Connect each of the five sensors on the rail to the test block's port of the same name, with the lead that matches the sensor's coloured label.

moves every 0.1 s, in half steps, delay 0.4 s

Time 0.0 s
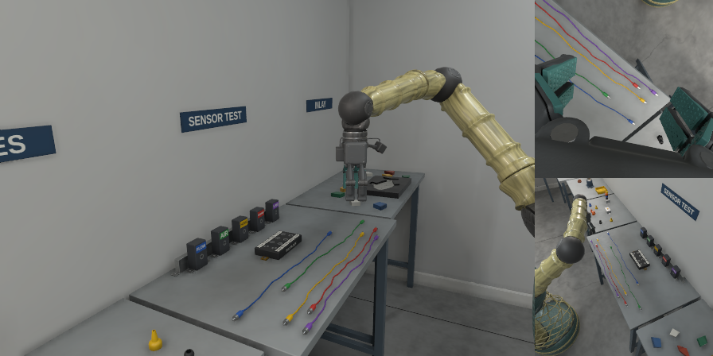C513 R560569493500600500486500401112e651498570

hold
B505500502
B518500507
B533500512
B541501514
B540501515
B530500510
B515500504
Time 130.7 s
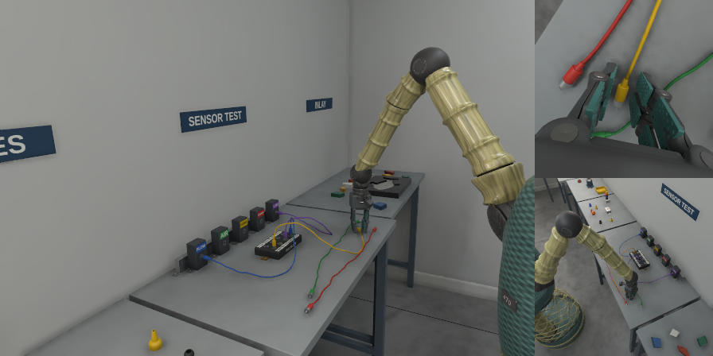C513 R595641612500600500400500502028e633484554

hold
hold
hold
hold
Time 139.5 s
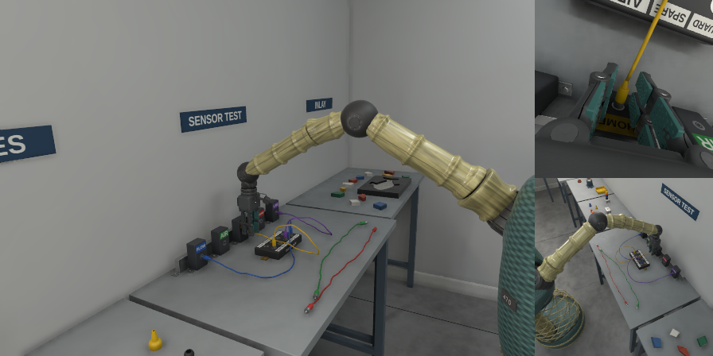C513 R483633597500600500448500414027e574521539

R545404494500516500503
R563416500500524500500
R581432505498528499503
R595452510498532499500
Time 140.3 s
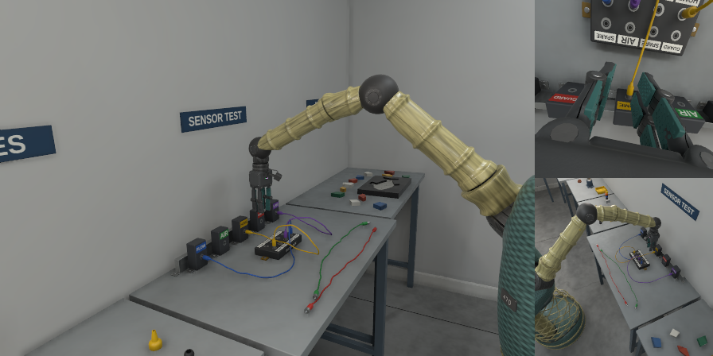C513 R498608597500600500435499424033e589501533

R604506518499536497503
R604504515499538497500
R601502516501538498500
R601504516501538498500
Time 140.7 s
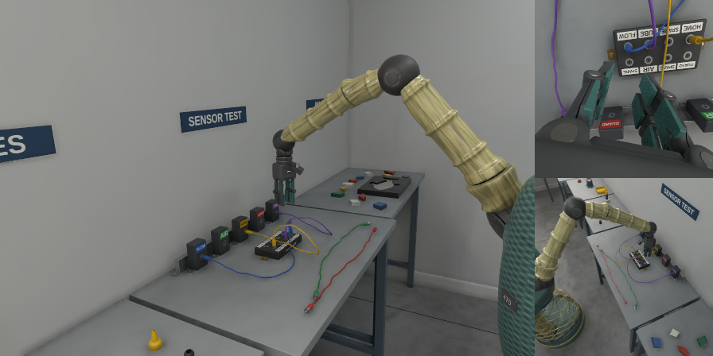C513 R521604599499600500417499445038e601489528

R601504516500536500505
R601504516498536499500
R602504517499538497500
R602506517501538498503
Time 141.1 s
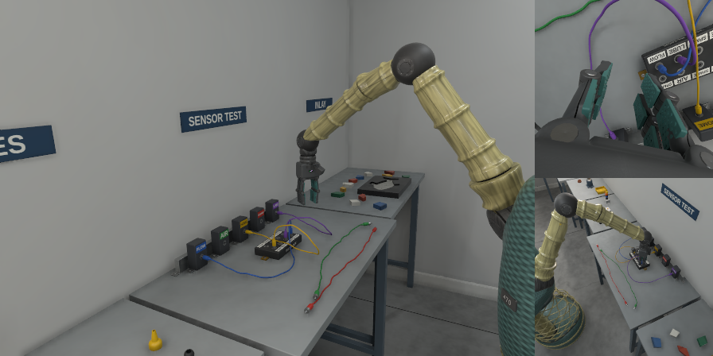C513 R544605603500600500404499471042e609482524

R604508515501536498505
R606514515499536497500
R605522516498536499503
R601536516500534500500
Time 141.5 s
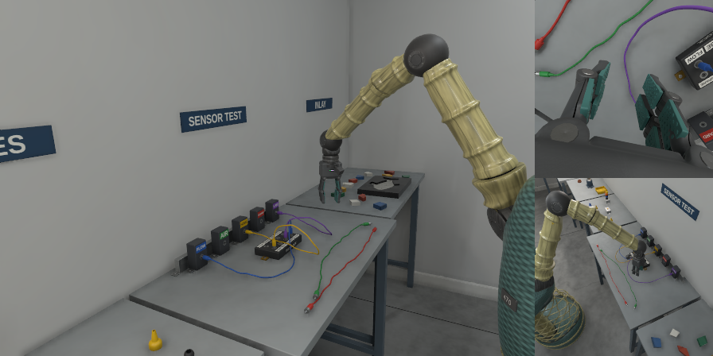C513 R566606606500600500400500499047e616478521

R595548517501532498500
R579558513501528498500
R562562509501522498500
R543556505501516498500
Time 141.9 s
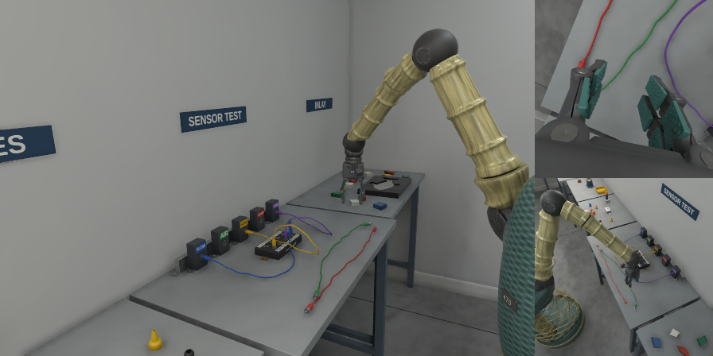C513 R589609609499600499404500527055e622475521

R527542504501508498500
R513524502
R504508501
R501500498500500500500
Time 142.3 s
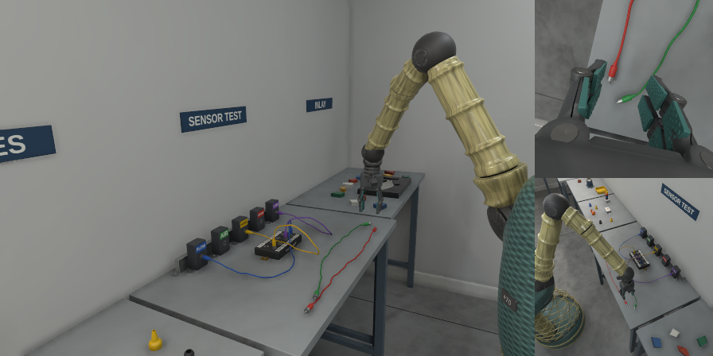C513 R607621612499600500412500547055e624476529

hold
hold
R496518495500502500479
R494538491500502500474
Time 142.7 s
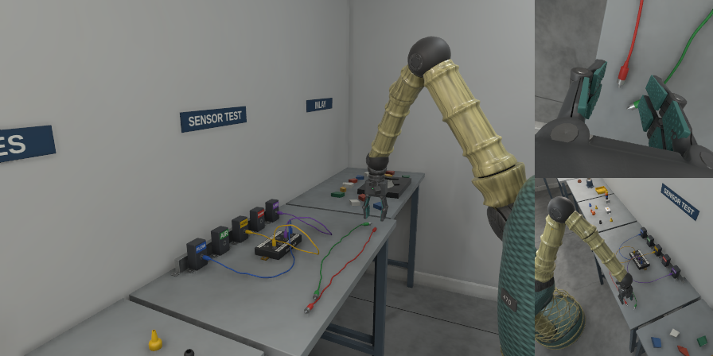C513 R611628612500600500413500550055e623478534

R494548491
R497546493
R501536496
R499526497
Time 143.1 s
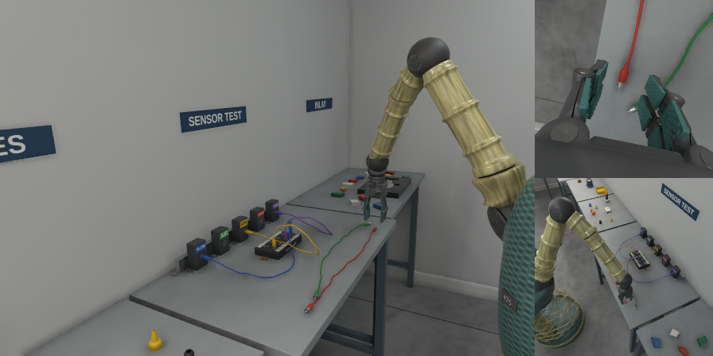C513 R611630611500600500414500551043e623479535

R498516499
R500508500
R501502498
hold
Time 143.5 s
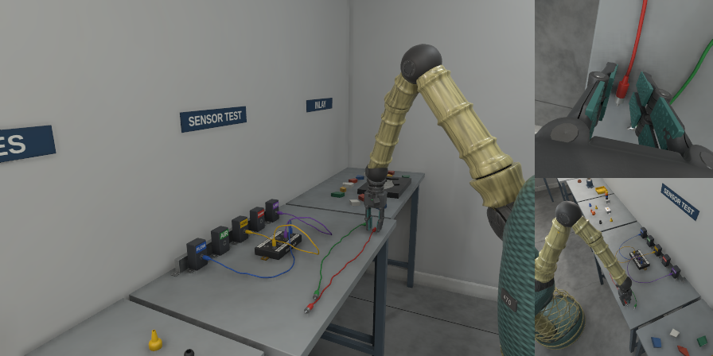C513 R610640610500600500414500551029e620482541

R501500498500500500471
R500500500
hold
hold
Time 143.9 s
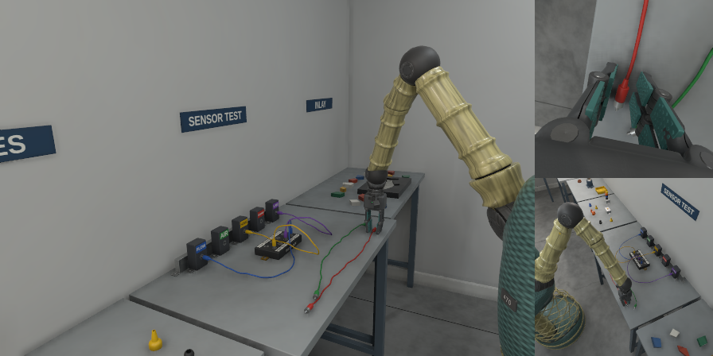C513 R610641610500600500414500551029e620484543

hold
hold
R497470498
R488444499500498500500
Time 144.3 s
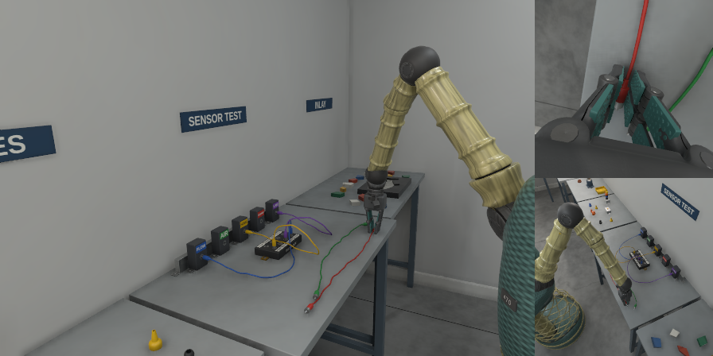C513 R610641611500600500414500551013e620484543

R468444512500490500500
R452468528500484500500
R456510533500486500500
R473542525500490500500
R489544512
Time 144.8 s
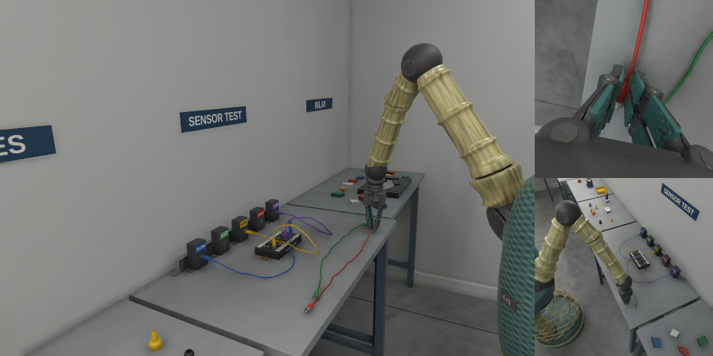C513 R609636611500600500414500550013e621481538

R498534503
R503520499
R501508498500500500511
hold
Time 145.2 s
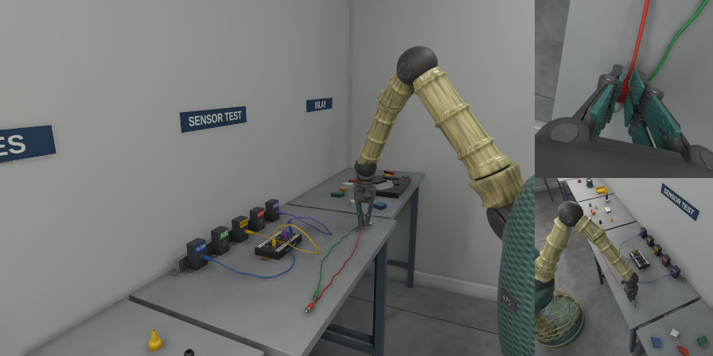C513 R600636617500600499409501541013e617485542

hold
hold
hold
hold
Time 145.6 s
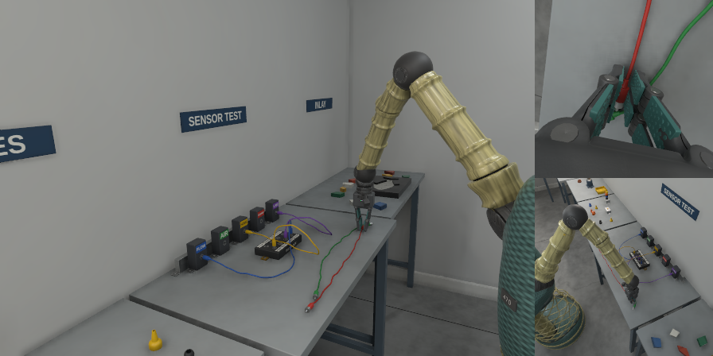C513 R600641617500600500409500541013e616487546

hold
hold
hold
R499466494
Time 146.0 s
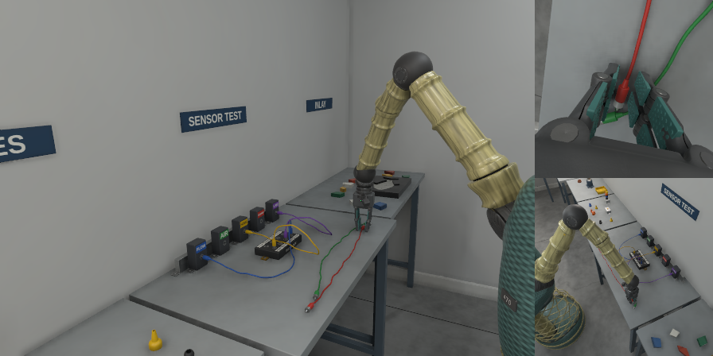C513 R600641617500600500409500541024e616487546

R495430487
R489406473
R481400460500500500504
R472410445496500502500
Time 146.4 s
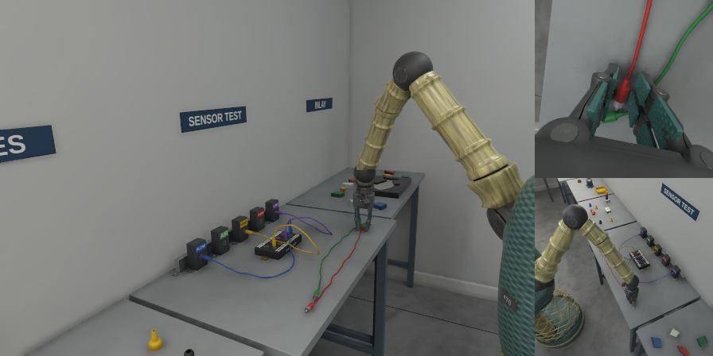C513 R600641617500600500409500541024e616487546

R467426431489502505500
R460446417483502508500
R454462405477502509505
R451480401476502510500e507490461
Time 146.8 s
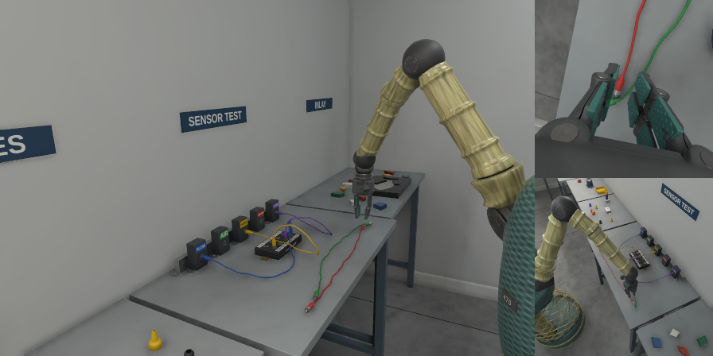C513 R598623612500600500409500541028e619479530

R451494398475502512500e492498463
R449500397472502512500e499496480
R450502396472502512505e490500479
R451504398471504514500e496500488
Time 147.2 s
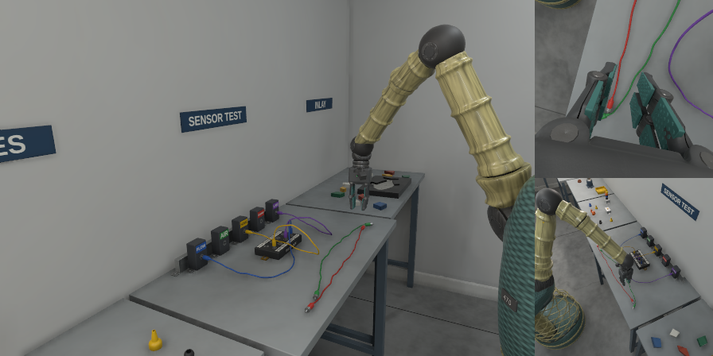C513 R589610595495599489409500542033e625473517

R449504397471504514503e509498501
R451502398471504514500e496502492
R451502398470504516503e492502497
R449504397470502516500e508498520
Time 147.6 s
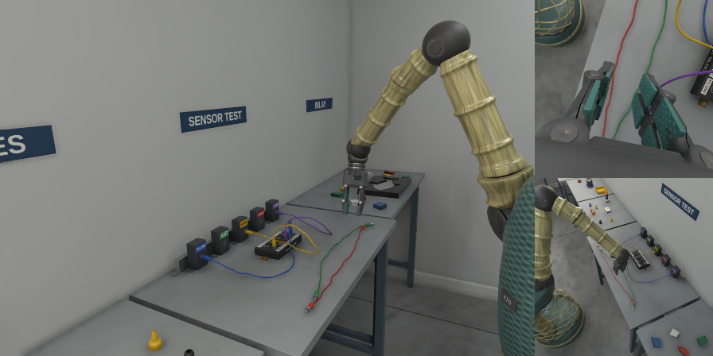C513 R578609573486595471410500544038e623472509

R451504398470502516500e517498536
R452502400470504516500e516500540
R451502398471504517505e511502544
R450502396471504517500e503506548
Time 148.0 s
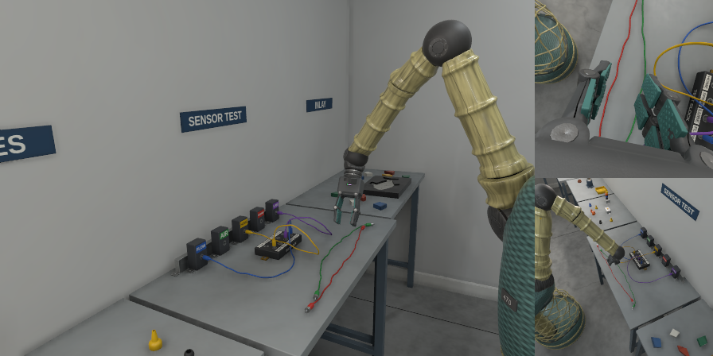C513 R567610550475585453412500547044e622472506

R451502398473504515500e497510551
R452506400473504515503e487516551
R452510400473504515505e477524552
R450516400475504515500e462532552
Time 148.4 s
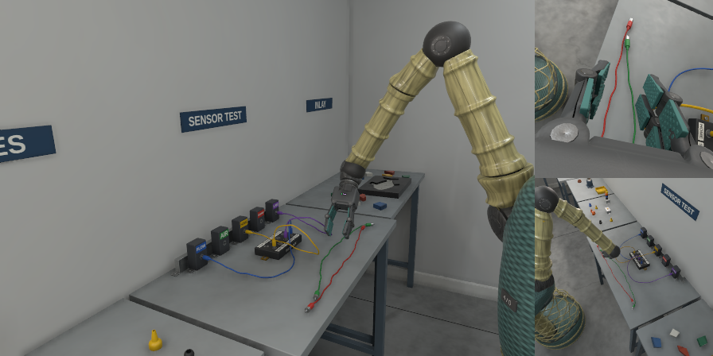C513 R556610528465570438413500549050e625472513

R452526404478504514500e447538549
R460536414480502511500e435548545
R466544426483502510500e431554537
R474542446488502507500
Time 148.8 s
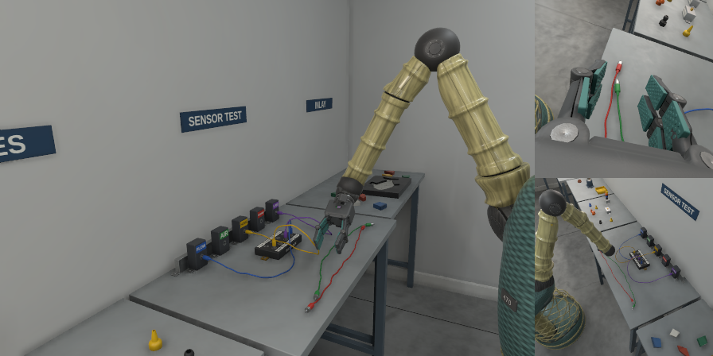C513 R545612506457552427414500551054e622475522

R484536467492502504500
R492522483
R497510493
hold
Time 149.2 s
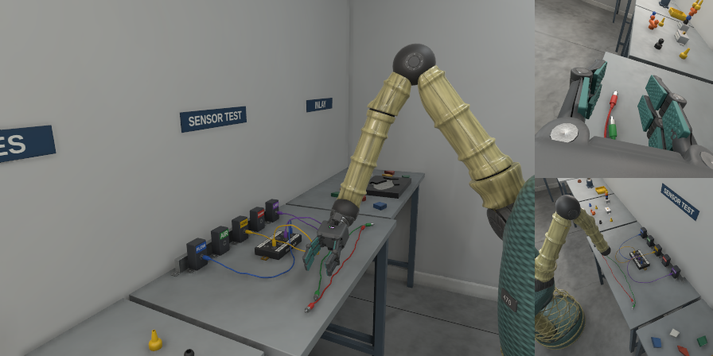C513 R535619487452538421415500552054e608485530

hold
hold
hold
hold
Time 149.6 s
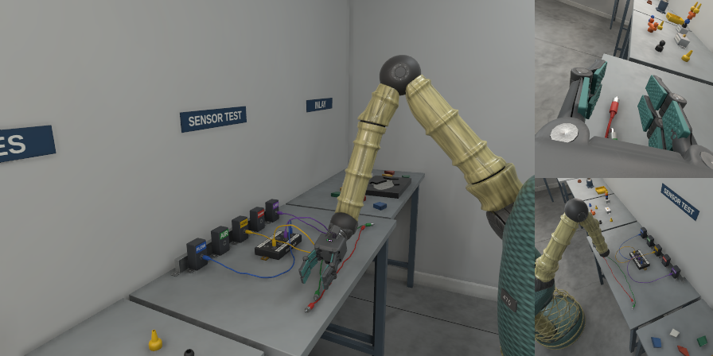C513 R533624483450534420415500553054e602490533

hold
hold
hold
hold
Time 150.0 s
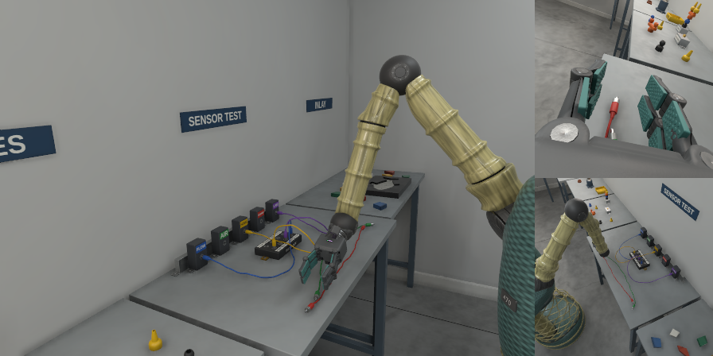C513 R533624482450534420415500553054e602490533

R495518489500504500480
R491538482500506500474e463524494
R491548484500508500500e456532494
R493548488500506500500
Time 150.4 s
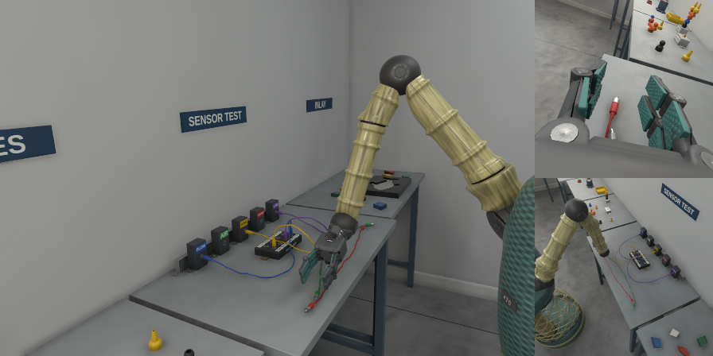C513 R533624482450534420415500553054e602490533

R497540493
R498530499
R500518500
R501508498
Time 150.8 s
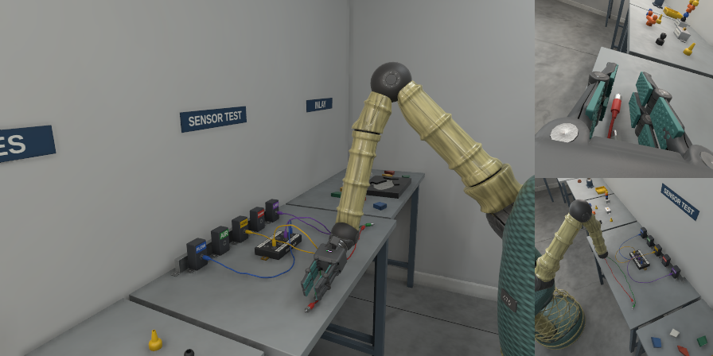C513 R531632479447534423418500557028e595495532

R501502498
hold
R500500500500502500472
hold
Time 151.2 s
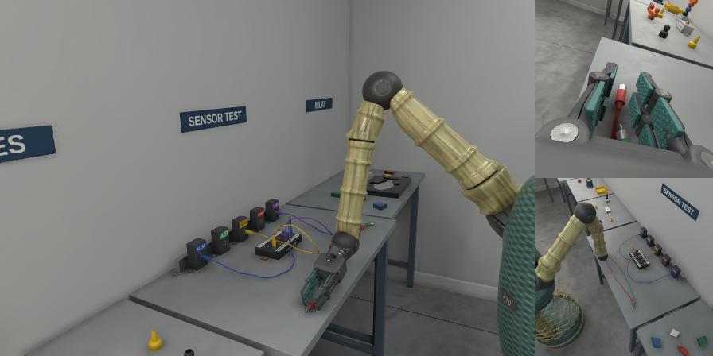C513 R531638479446534423418500557028e590501534

hold
hold
hold
hold
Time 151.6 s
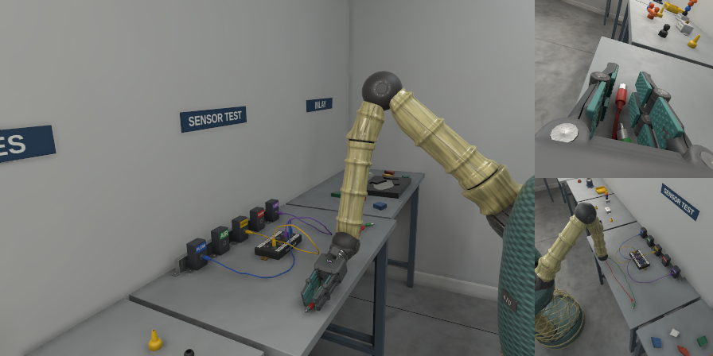C513 R531638479446534423418500558018e589501534

R498468506e526472491
R495436511504500498500e554444481
R494412515513498492500e583416457
R494404520519498486500e599404430
R489402526526500484500e605408407
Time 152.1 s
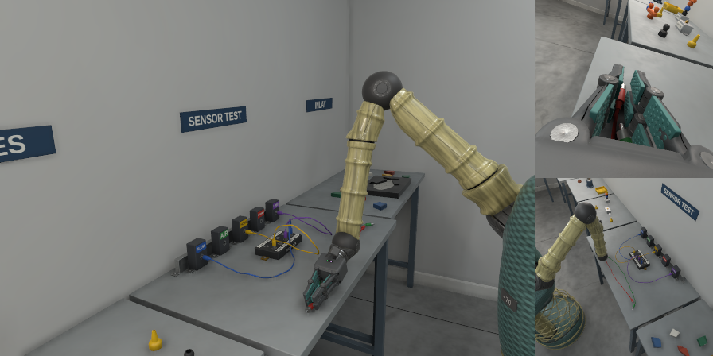C513 R531637479446534423419500558013e589501534

R486404531530500482500e597422394
R482412541531498480500e577442388
R477424547528498480500e551464387
R473436557528498480500e524484390
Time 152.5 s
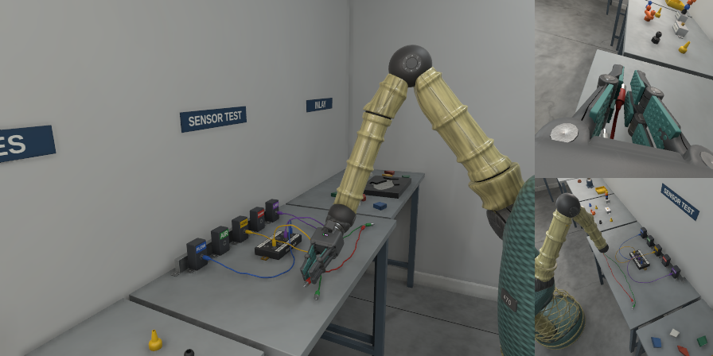C513 R529619483449546427418500557013e606485524

R470446565531498480500e501498399
R469460571531500480500e481510412
R467472572531500480500e466520426
R466482574531498480500e454528439
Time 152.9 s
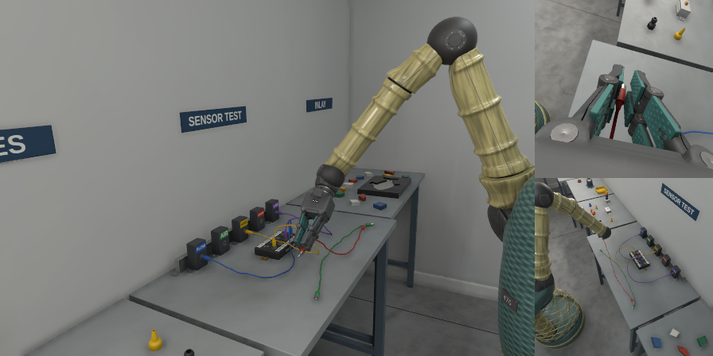C513 R525600493459567439417500556013e622471501

R467488577530498482500e446534448
R467494577531498483500
R466498578532498481500
R466500578531498480500e442538489
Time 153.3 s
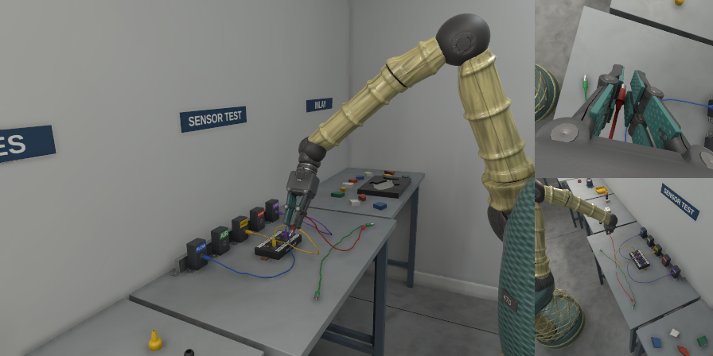C513 R519592509471585456417501555013e619473482

R466502578531498480500e447534507
R465508583532498481500e443538509
R463518582532498481500e442540518
R464532577531500483500e435548514
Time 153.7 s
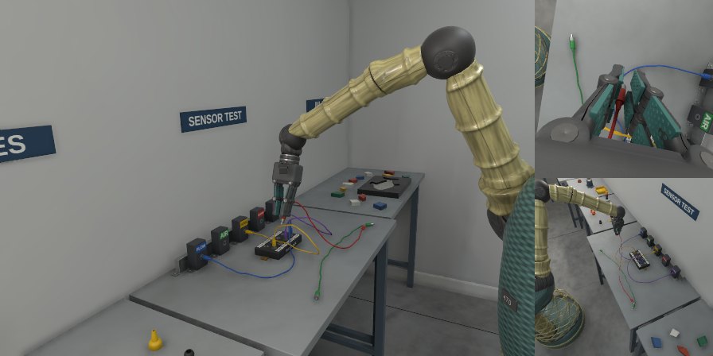C513 R512590527485596476416500554013e607481473

R467548577531500483500e426564498
R471568567531498483500e423574488
R476582556531498483500e432568500
R483586539527498485500e442562496
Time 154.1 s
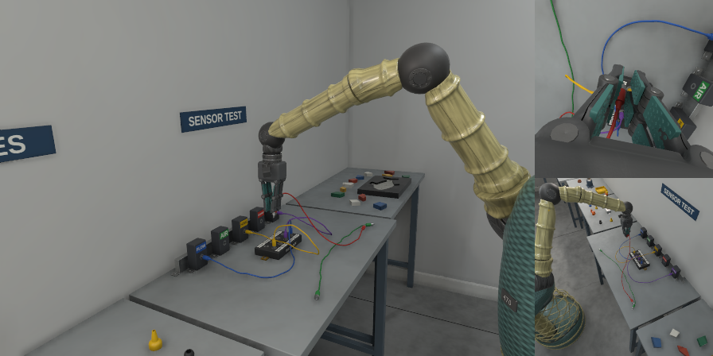C513 R504592545500600498415501553013e595488477

R489582526522498489500e448562484
R495568514515498493500e462550484
R498552506508498496500e476532493
R501530503e487516501
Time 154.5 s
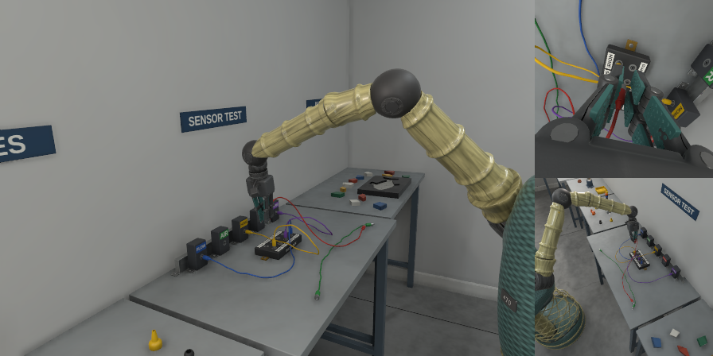C513 R499607559513597520415500552013e580502478

R502512501e494508501
hold
R501500498
hold
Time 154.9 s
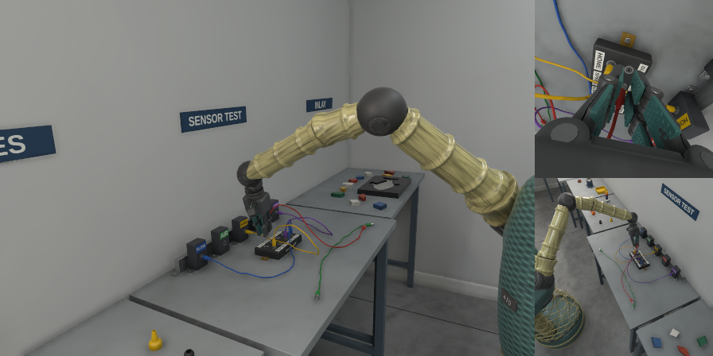C513 R498620562517594529414500551013e572512475

hold
hold
hold
hold
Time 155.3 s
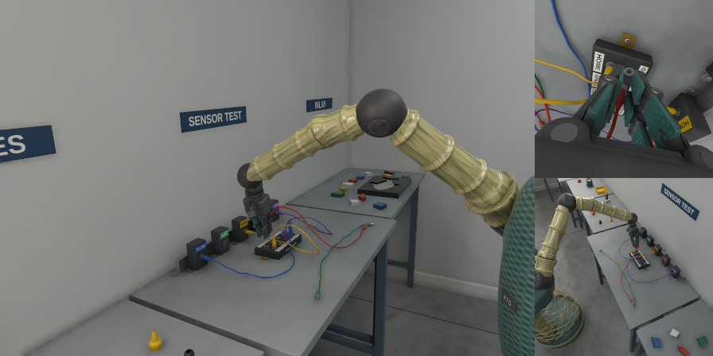C513 R498621562517594529414500551013e571513475

hold
hold
hold
hold
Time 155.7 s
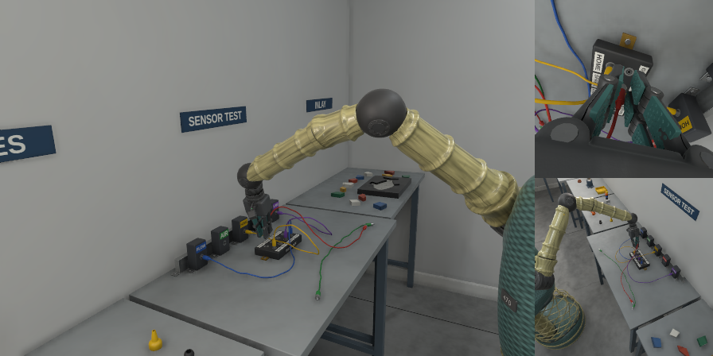C513 R498621562517594529414500551013e571513475

hold
R494514505
R489530509
R490532508
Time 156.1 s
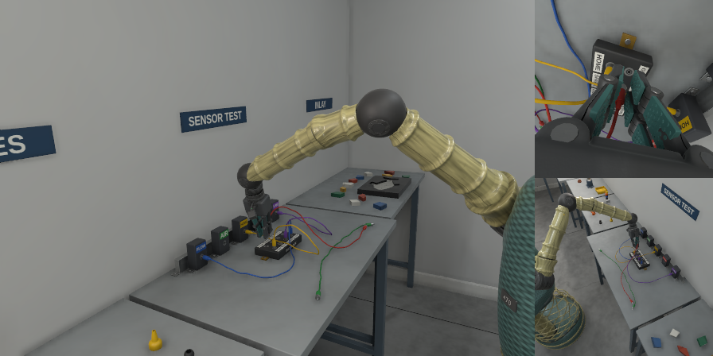C513 R498621562517594529414500551013e571513475

R495524504
R500514500
R501514498
R500514500
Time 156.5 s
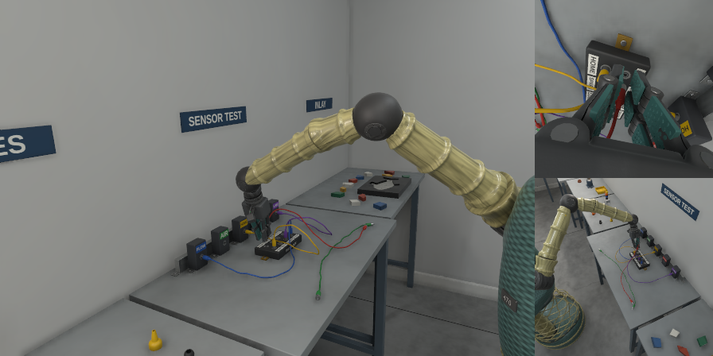C513 R496625563518594529414500551013e569516477

R500514500
R500512500
R500514500
R500518500
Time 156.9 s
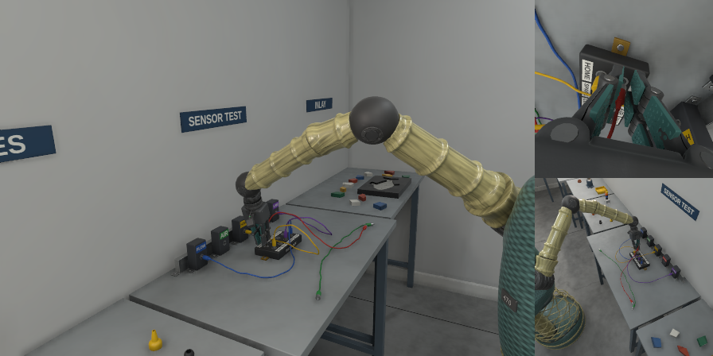C513 R496629564517594529414500551013e568518478

R500522500
R500524500
R500526500
hold
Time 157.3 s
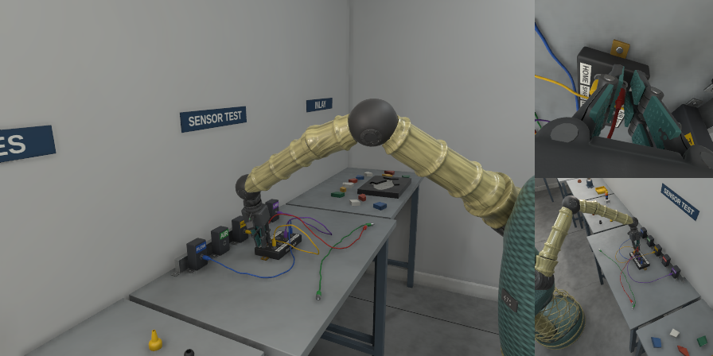C513 R496631564518594530414500551013e567519478

hold
R500508500
R502498501
R502496501
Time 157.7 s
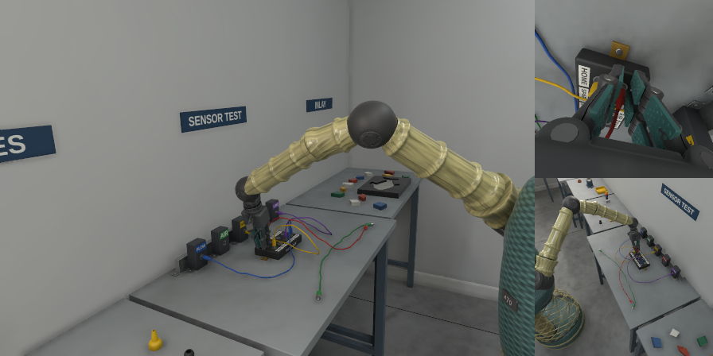C513 R496632564518593531414499551013e566520477

hold
hold
hold
hold
